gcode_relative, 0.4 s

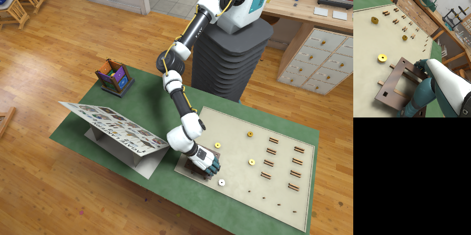R 434 -564 54, 0 0 -100, 87 49 0, 96, tips 16 -22 118, 21 113 120, 4 113 122, -12 112 119, -28 103 103. Base. Camera 542 -745 823, -41 24 -88, 57 82 -4

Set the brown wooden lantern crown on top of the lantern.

G91 G1 X-0.1 Y0.1 Z96.2
M100 (index) -0.4 -1.1 0.4
M100 (ring) -0.6 1.5 -0.5
